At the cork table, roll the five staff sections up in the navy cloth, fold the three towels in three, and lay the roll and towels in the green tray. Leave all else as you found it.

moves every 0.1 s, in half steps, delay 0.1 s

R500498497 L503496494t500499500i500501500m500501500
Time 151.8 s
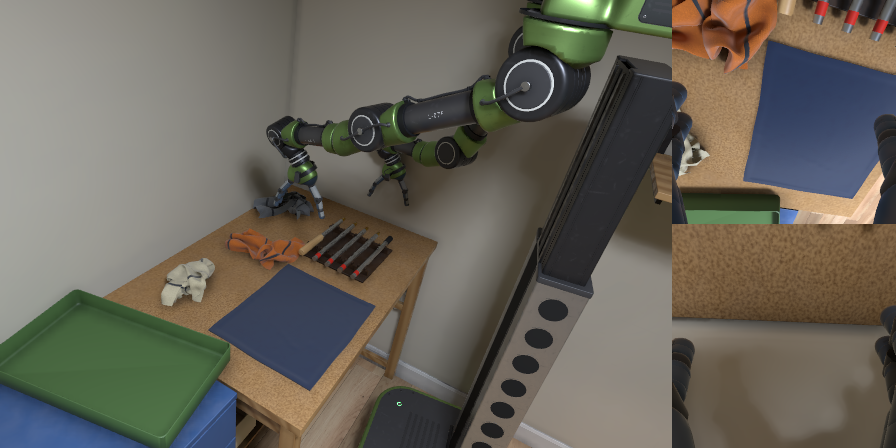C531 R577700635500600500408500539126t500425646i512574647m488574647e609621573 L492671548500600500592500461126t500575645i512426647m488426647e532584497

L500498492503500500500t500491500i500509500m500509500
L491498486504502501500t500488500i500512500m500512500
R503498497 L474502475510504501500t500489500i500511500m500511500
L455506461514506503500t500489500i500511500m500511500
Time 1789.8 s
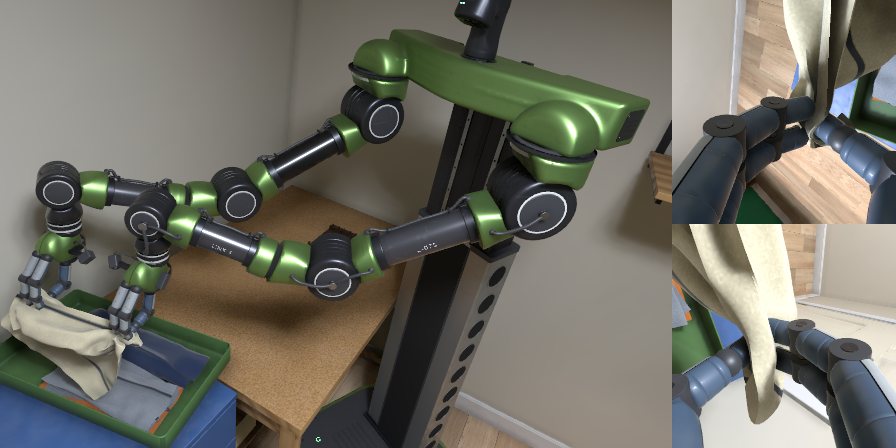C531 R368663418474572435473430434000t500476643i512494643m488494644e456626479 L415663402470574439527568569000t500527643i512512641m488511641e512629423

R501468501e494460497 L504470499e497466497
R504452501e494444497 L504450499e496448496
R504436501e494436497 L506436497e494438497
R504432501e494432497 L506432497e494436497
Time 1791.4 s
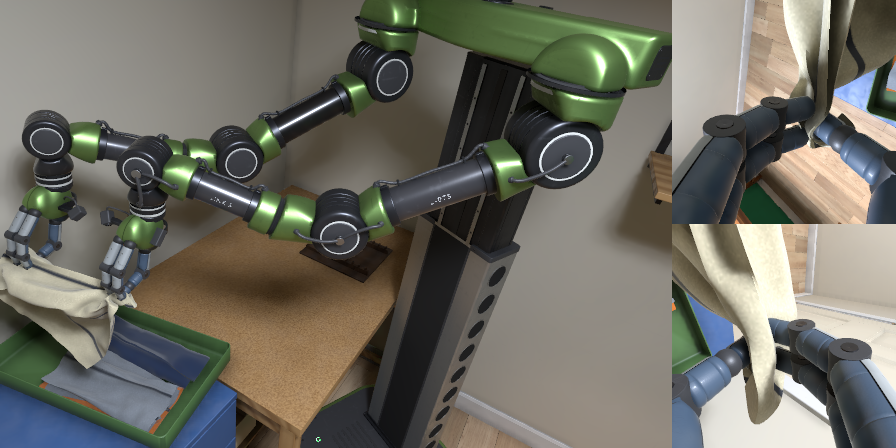C531 R368638418474572435473430434000t500476643i512494643m488494644e456601479 L415638402470574439527568569000t500527643i512512641m488511641e512604423

hold
R504498501
hold
hold
hold
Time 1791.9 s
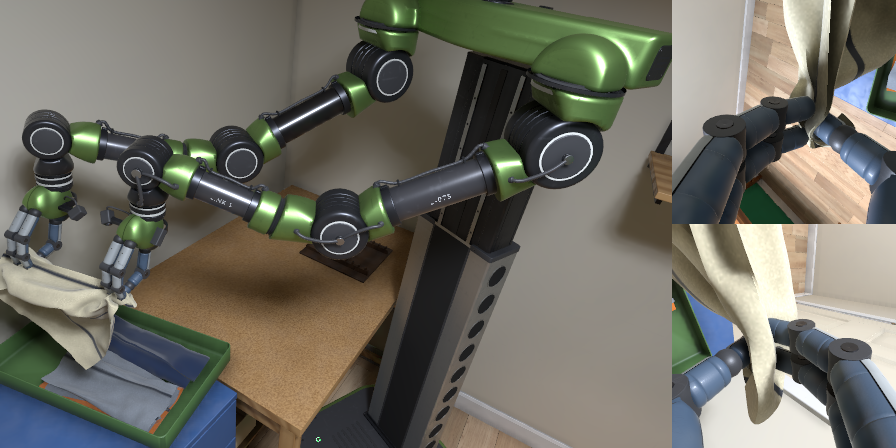C531 R368638418474572435473430434000t500476643i512494643m488494644e456601479 L415638402470574439527568569000t500527643i512512641m488511641e512604423

hold
R510496501500502500500 L510498496500502500500
R518496501500504500500 L518498490500504500500
R534498500499508501500 L531498480499508501500
R549498498499512504500 L542498472496512501500
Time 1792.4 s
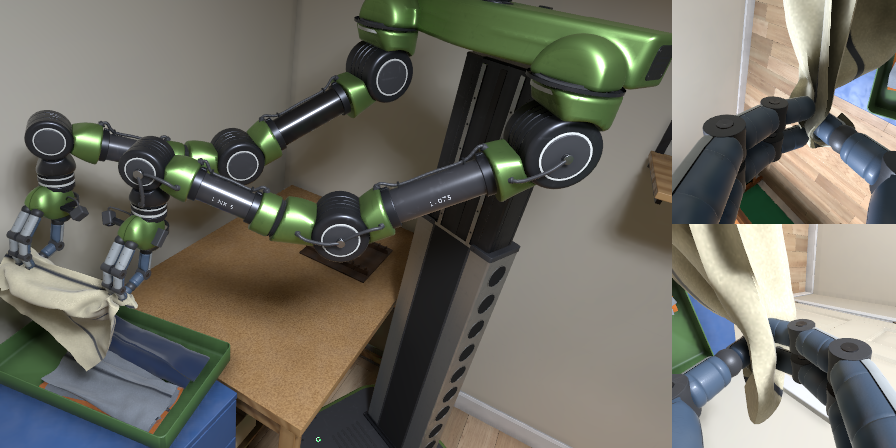C531 R370638418473572435472430434000t500476643i512494643m488494644e457602479 L416638401469574440528568568000t500527643i512512641m488511641e513605423

R565498497496516504500 L554498463493516504500
R575498498494518506500 L561500459493518507500
R579498497493520507500 L565500457492520511500
R582500497492522509500 L565500457490520516500
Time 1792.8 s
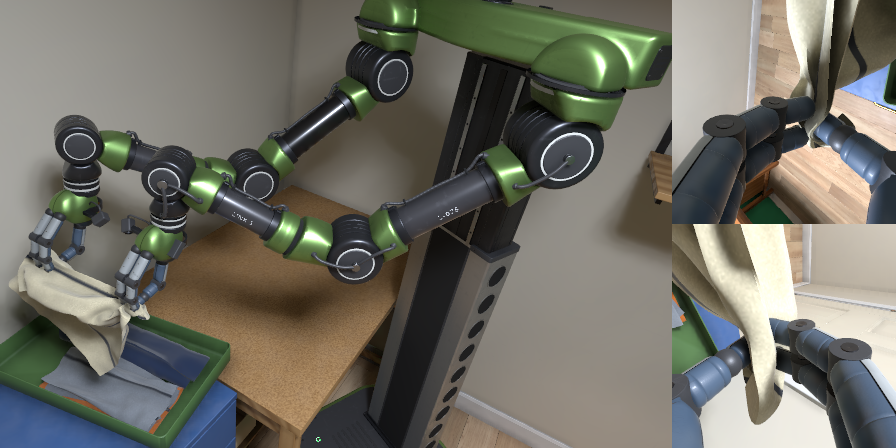C531 R382638418464569437467427440000t500476643i512494643m488494644e468617480 L426638394460570441532571562000t500526643i512512641m488511641e523619420

R582500497490522510500 L563500459490520516500
R582500497489520511500 L561500459489518514500
R581500495489520511500 L561500459489518511500
R581500495490520510500 L559500460489518509500
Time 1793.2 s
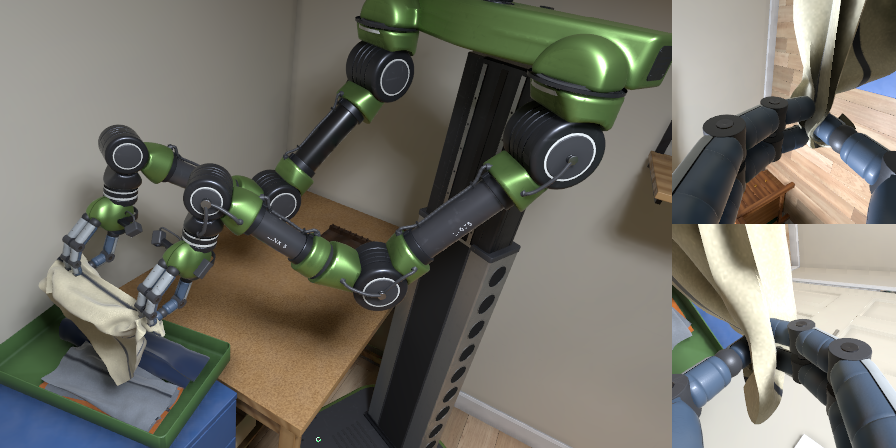C531 R395638417452562438465422448000t500476643i512494643m488494644e481629483 L435638387447562442532578554000t500526643i512512641m488511641e536630417

R581500495492520509500 L558500462489518506500
R581500495490520507500 L556500463489518506500
R581500493490518507500 L555500462489518503500
R581500493492518506500 L554500463490516504500
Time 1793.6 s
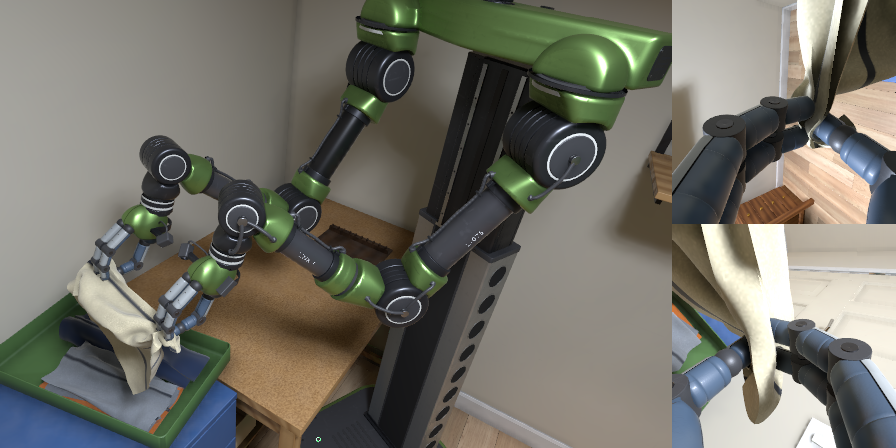C531 R408638415442556441463417457000t500476643i512494643m488494644e493637485 L444638381438557445535582545000t500526643i512511641m488511641e546637415

R579500494492518506500 L554498463489516503500
R579500494492520503500 L552500464489516503500
R581500493492520503500 L551500466490516501500
R578500493492518503500 L548500466492516500500
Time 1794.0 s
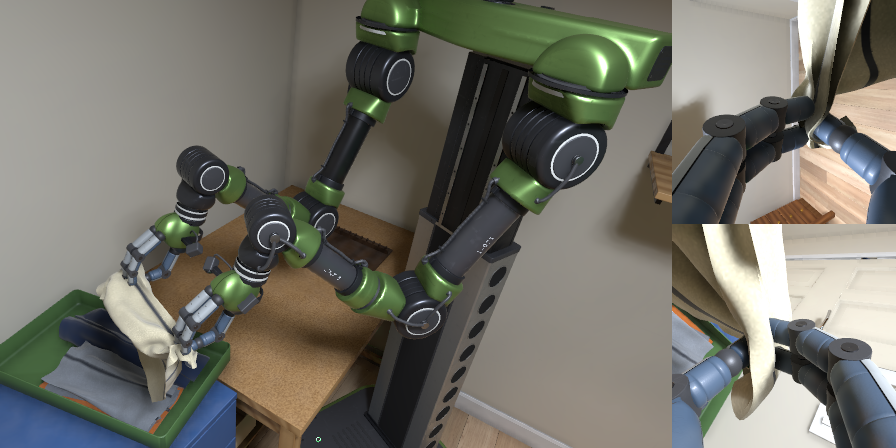C531 R420638414436553444461415465000t500476643i512494643m488494644e501641487 L452638376433553448537585538000t500526643i512511641m488511641e553640414

R572500493494516503500 L545498469492516500500
R564500495494514503500 L538498473492514500500
R548498497496512501500 L528498480494510500500
R534500500497508500500 L518500487497506500500
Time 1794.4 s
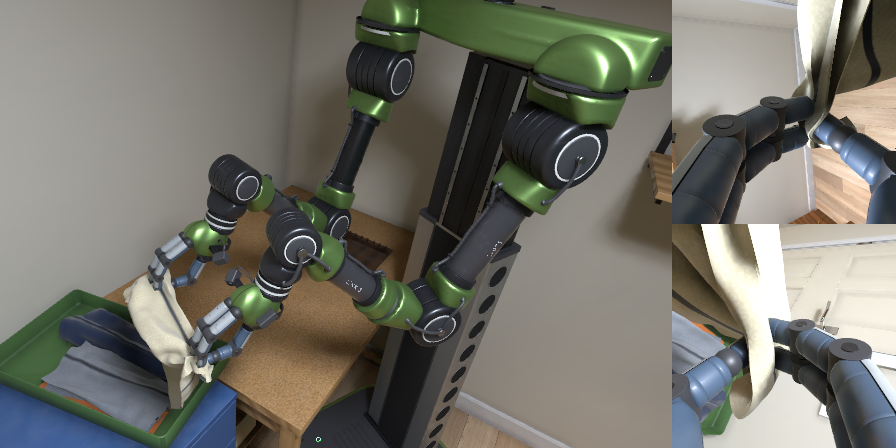C531 R431638412430549449460413471000t500477643i512494643m488494644e509644489 L459638371428550452540586530000t500526643i512511641m488511641e560643413

R518498501 L510498493
R508500503500502500500
hold
hold
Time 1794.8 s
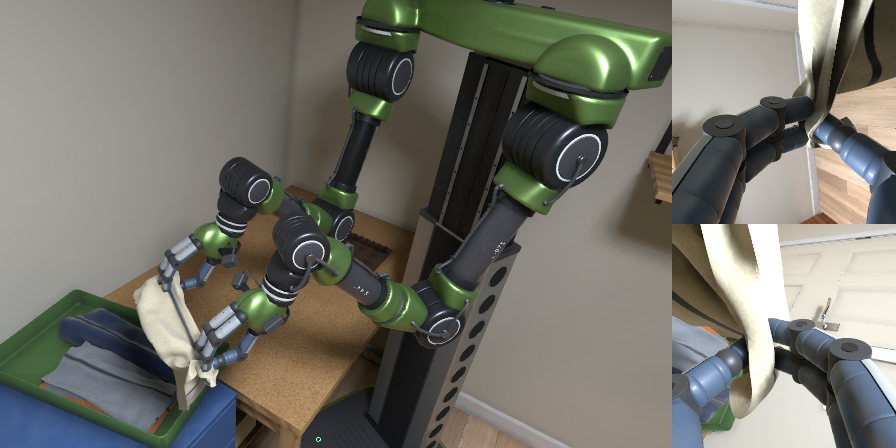C531 R434638412429549450459413473000t500477643i512494643m488494644e512645490 L461638369427550453541587529000t500526643i512511641m488511641e562644412

hold
hold
B500500496
B499501488
B498502478
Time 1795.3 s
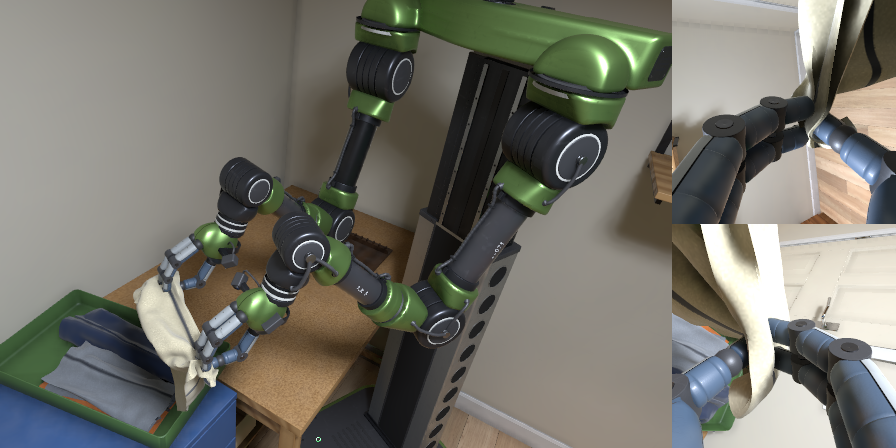C531 R434638412428549450459413474000t500477643i512494643m488494644e512645490 L460638370427550453541587529000t500526643i512511641m488511641e561644412

B498503468
B497504459
B497505452
B496505445
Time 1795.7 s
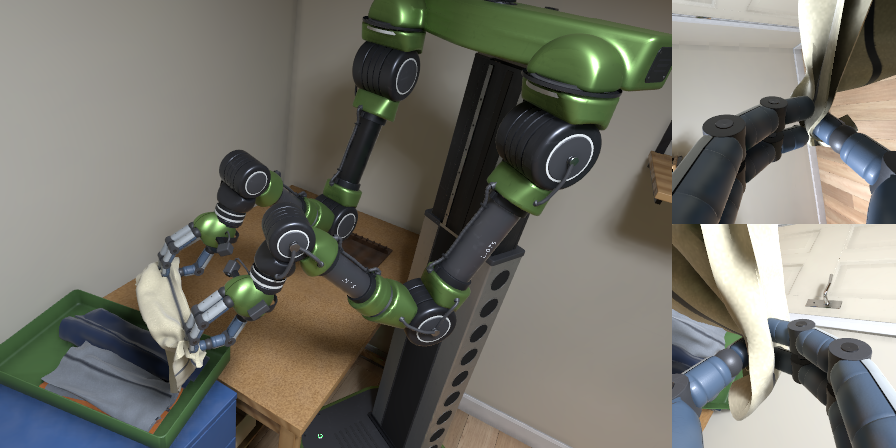C531 R430638428424549458456413478000t500477643i512494643m488494644e516645498 L451638382422550461544587525000t500526643i512511641m488511641e555644414

B496506438
B495507431
B495507426
B495507423
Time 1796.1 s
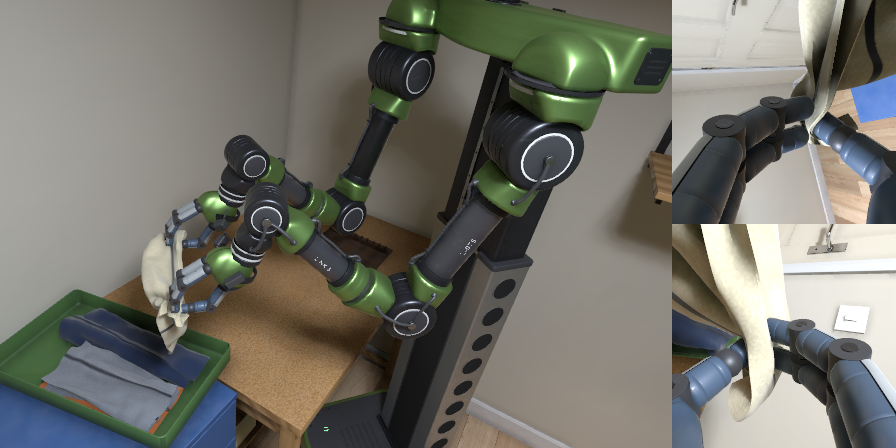C531 R426638451418549471453413486000t500477643i512494643m488494644e521645506 L440638403417550474547587517000t500526643i512511641m488511641e548644417

B495508420
B494508417
B494508416
B495508417
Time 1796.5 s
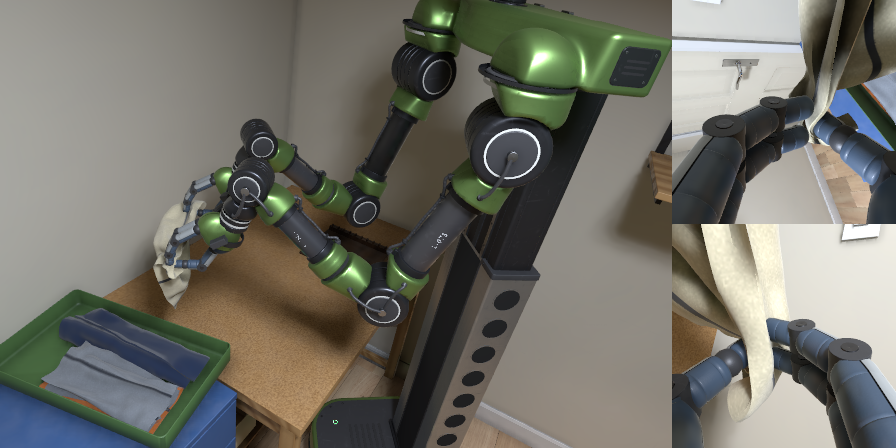C531 R427638487413549491451413497000t500477643i512494643m488494644e533645517 L429638436414550495550587506000t500526643i512511641m488511641e538644424

B495508418
B495508420
B495507424
B495507428
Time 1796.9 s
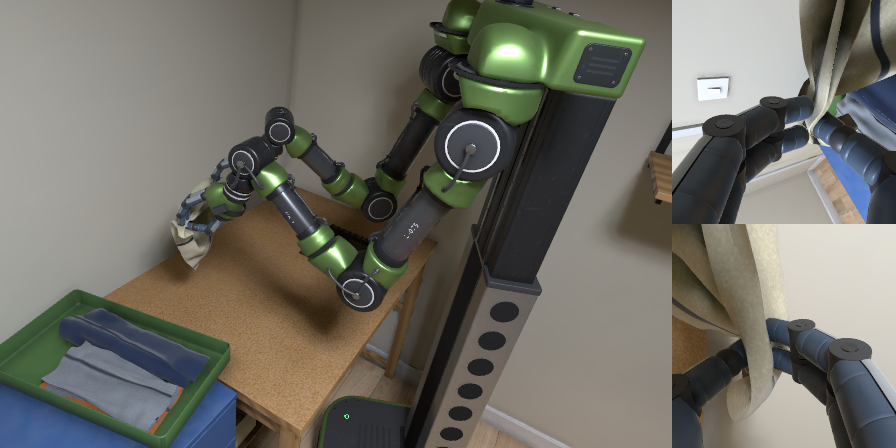C531 R437638521414549512452413509000t500477643i512494643m488494644e547645525 L427638472415550516550587493000t500526643i512511641m488511641e530644434

B495506434
B496506440
B496505447
B497505454
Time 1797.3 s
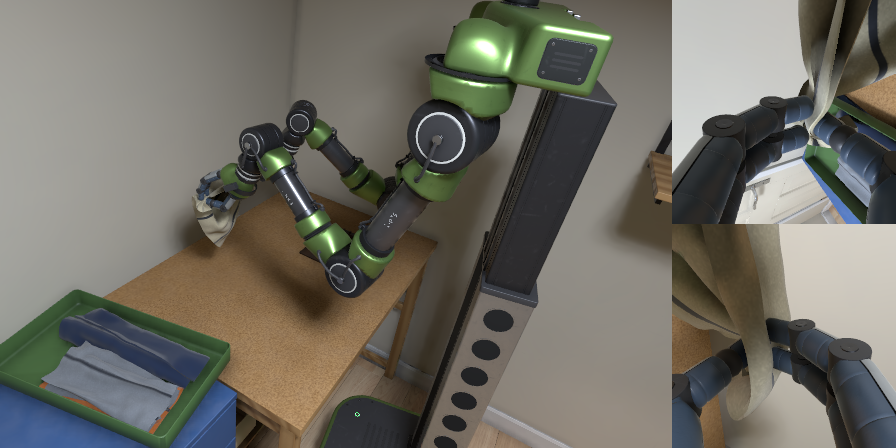C531 R452638547418549529455413518000t500477643i512494643m488494644e560645529 L432638501420550532547587484000t500526643i512511641m488511641e525644443

B497504463
B498503471
B499501480
Li500506496 B500500490
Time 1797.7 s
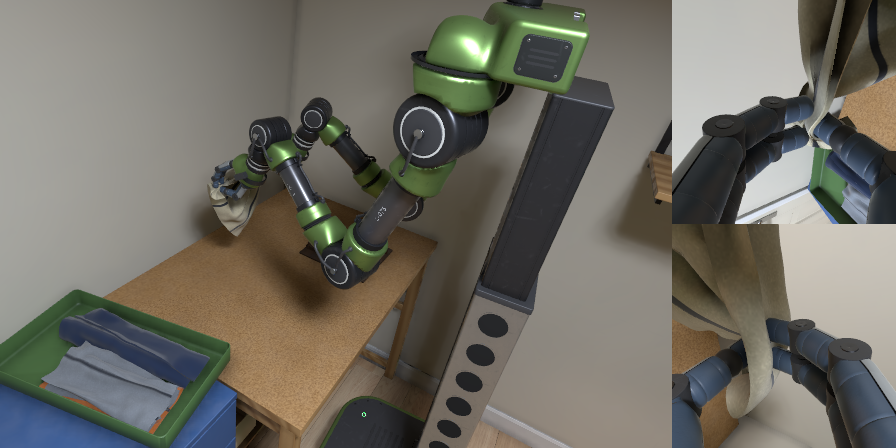C531 R462638561422549539457413524000t500477643i512494643m488494644e568645530 L437638517424550541545587478000t500526643i512511641m488511641e523644449

L500500500
hold
hold
hold
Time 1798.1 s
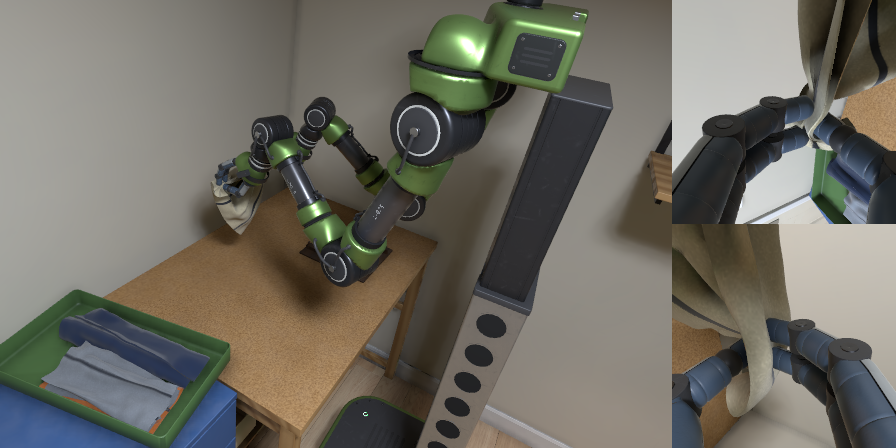C531 R464638563423549540457413524000t500477643i512494643m488494644e569645530 L438638520425550543545587477000t500526643i512511641m488511641e523644450

hold
hold
R503498500 L503498500
hold
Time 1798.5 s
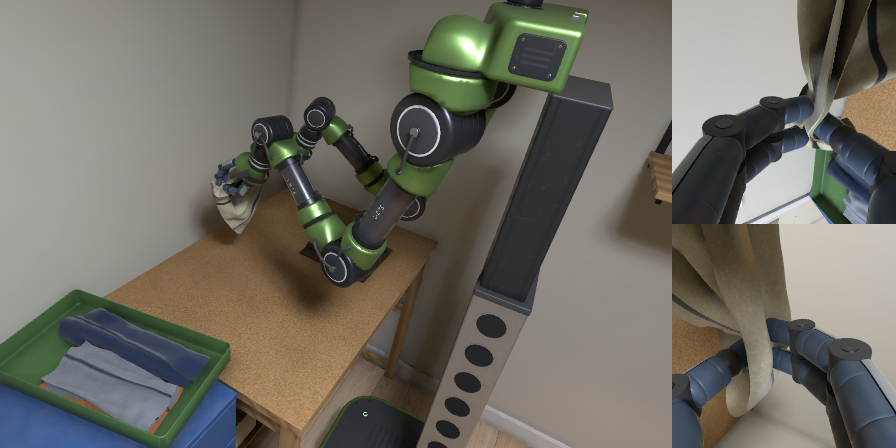C531 R464638563423549540457413524000t500477643i512494643m488494644e569645530 L438638520425550543545587478000t500526643i512511641m488511641e523644450

hold
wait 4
R503502500 L500500500
R503512500e499512501 L500510500e497510503
R503528500e499528501 L500528500e497528503
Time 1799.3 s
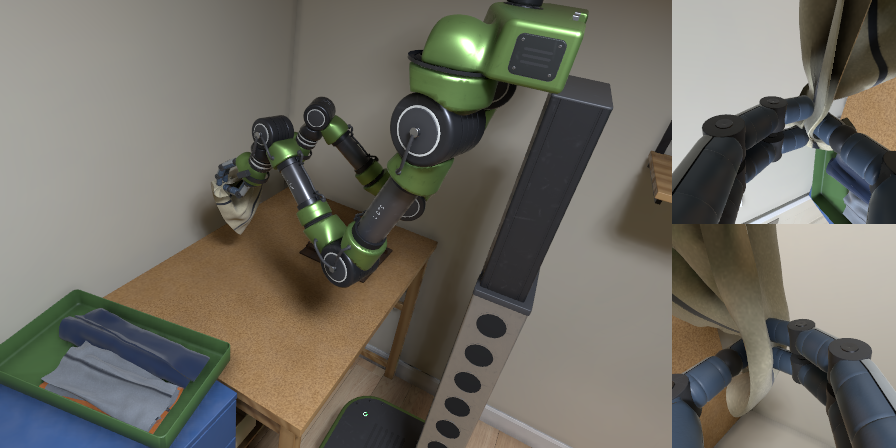C531 R464638563423549540457413524000t500477643i512494643m488494644e569645530 L438638520425550543545587477000t500526643i512511641m488511641e523644450

R503542500e499544501 L501542499e497544503
R503544500e499548501 L501546499e497548503
R503536500e499538501 L501536499e497538503
hold
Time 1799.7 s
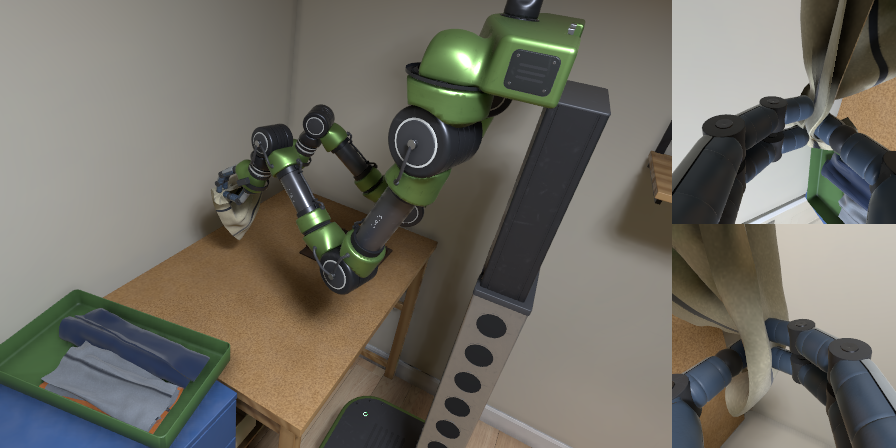C531 R464645563423549540457413524000t500477643i512494643m488494644e569653530 L438645520425550543545587478000t500526643i512511641m488511641e523652450

hold
hold
hold
hold
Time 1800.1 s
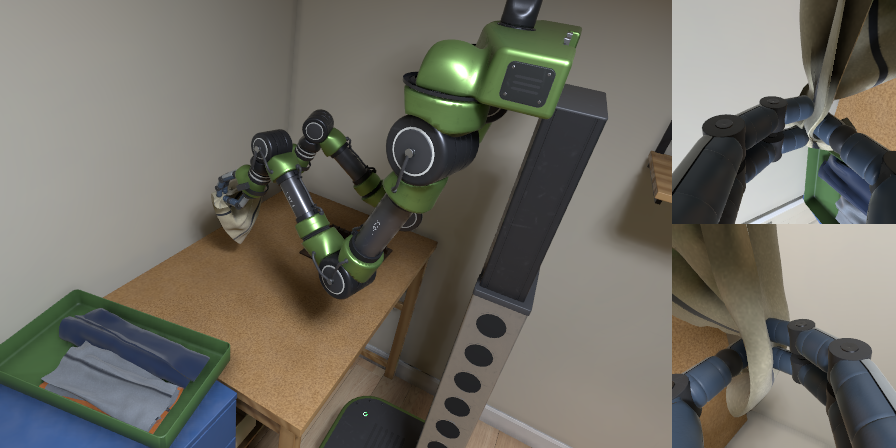C531 R464647563423549540457413524000t500477643i512494643m488494644e569653530 L438647520425550543545587478000t500526643i512511641m488511641e523653450

hold
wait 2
R497498503 L496498501
R493500507499500499500 L490500507499500499500
R482502516499500496500 L479502516497502497500
